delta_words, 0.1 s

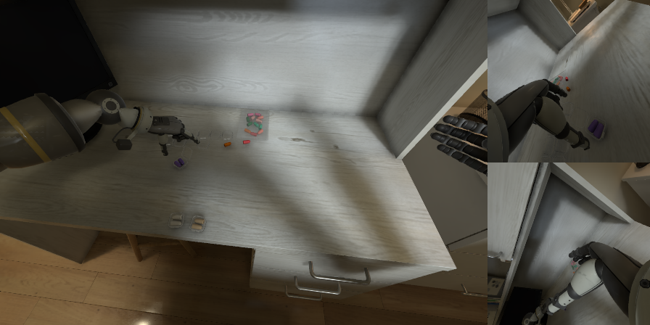R 297 181 200, -90 -11 42, 35 40 85, 81, tips 13 -10 103, 18 89 104, 3 90 105, -11 90 102, -24 88 86. L -179 420 401, 12 99 9, -93 14 -35, 57, tips 12 8 104, 12 -87 104, 5 -37 62, -8 -34 55, -18 -33 50. Camera 1231, 0 77 63, 100 0 0

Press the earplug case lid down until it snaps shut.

R right 0 L left 1 down 3 near 2 tipnear 7 ccw 10 tipright 5 open 1t500500500i500500500m500500500r500500500l500500500
